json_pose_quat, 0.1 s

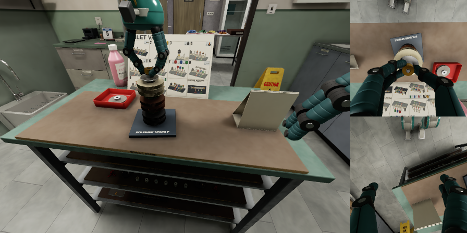R 370 -107 196, 0 0 -100, 0 100 0, 126, tips 0 -75 146, 12 74 147, -12 74 147. L 461 267 195, 0 1 -100, -28 96 1, 13, tips 0 17 144, 12 -13 146, -12 -14 146. Base. Camera 184 41 306, 71 37 -60, 47 -88 0
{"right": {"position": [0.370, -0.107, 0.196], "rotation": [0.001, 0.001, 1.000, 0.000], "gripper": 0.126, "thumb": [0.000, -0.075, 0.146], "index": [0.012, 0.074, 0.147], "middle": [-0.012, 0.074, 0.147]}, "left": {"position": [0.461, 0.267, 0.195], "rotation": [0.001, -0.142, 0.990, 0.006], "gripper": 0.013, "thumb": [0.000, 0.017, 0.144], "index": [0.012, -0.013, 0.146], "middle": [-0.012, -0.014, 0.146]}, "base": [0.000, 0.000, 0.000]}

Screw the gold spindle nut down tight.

{"left": {"position": [0.462, 0.265, 0.196], "rotation": [-0.001, 0.106, 0.994, 0.004], "gripper": 0.000, "thumb": [0.000, -0.011, 0.129], "index": [0.012, 0.009, 0.135], "middle": [-0.012, 0.008, 0.136]}}
